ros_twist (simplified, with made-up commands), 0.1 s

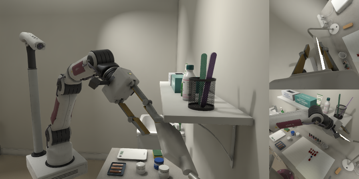R 23 -778 567, 7 -80 -60, -32 55 -77, 40. Camera -327 -1155 736, 62 77 -15, 78 -62 0

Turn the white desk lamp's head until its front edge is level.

twist: {linear: {x: 0.023, y: -0.095, z: -0.103}, angular: {x: 0.06, y: 0.11, z: 0.01}}
gripper: {position: 0.040}
